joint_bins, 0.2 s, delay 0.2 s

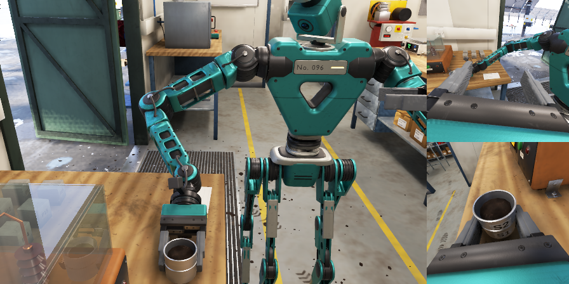R joints 41 62 -63 91 -8 -26 -96, 611 -369 22, 93 1 -36, 2 -100 0, 62. L joints 52 21 -19 90 -59 88 -55, 440 47 312, -30 -95 -7, -95 30 -12, 94. Torso joints 218. Camera 1135 -299 509, -92 -1 -40, -2 100 1

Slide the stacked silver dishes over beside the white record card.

128 130 128 131 129 127 128 145 127 128 125 132 122 123 131 255 128
